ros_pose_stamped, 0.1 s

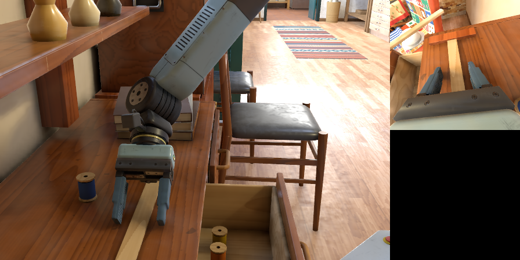R 290 882 19, -56 56 -61, 71 71 0, 62. Camera -221 1196 399, 71 -60 -36, -65 -76 0
pose: {position: {x: 0.2904, y: 0.8824, z: 0.0191}, orientation: {x: -0.344, y: -0.830, z: -0.166, w: 0.407}}
gripper: {position: 0.0620}

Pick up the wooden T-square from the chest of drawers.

pose: {position: {x: 0.2907, y: 0.8824, z: 0.0189}, orientation: {x: -0.344, y: -0.830, z: -0.167, w: 0.407}}
gripper: {position: 0.0220}
